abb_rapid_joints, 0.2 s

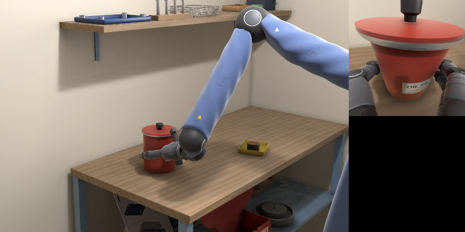R joints 118 -11 -144 104 -76 -38 -40, 902 -10 67, 89 -30 -35, -32 -95 0, 120, tips 0 -70 177, 15 73 178, -15 73 178. Torso joints 600. Base. Camera -292 1249 708, 64 -72 -27, -74 -67 1
MoveAbsJ [117.9,-11.2,-143.6,104.0,-76.1,-38.3,-39.7], vmax, fine, tool0;
g_MoveTo 119.8;
Set_thumb [0.0,-69.7,177.2];
Set_index [15.2,72.6,177.8];
Set_middle [-15.2,72.8,178.0];
Set_torso [600.3];
Set_base [0.0,0.0,0.0];

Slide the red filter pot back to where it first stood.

MoveAbsJ [115.4,-9.7,-142.6,96.6,-75.4,-37.0,-45.7], vmax, fine, tool0;
g_MoveTo 105.1;
Set_thumb [0.0,-36.4,176.4];
Set_index [15.2,43.3,179.1];
Set_middle [-15.2,44.6,179.4];
Set_torso [599.4];
Set_base [0.1,0.0,0.0];
